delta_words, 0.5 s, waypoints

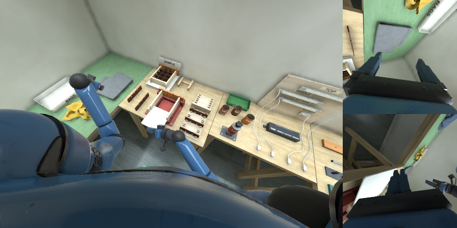R -139 685 297, -79 47 39, -62 -65 -44, 5. L -485 509 533, -36 67 65, -83 -55 11, 94. Base. Camera 771, 0 85 52, 100 0 0

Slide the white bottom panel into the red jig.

R left 26 down 4 away 22 tipaway 15 ccw 24 tipright 35 close 5 L right 0 B501501500
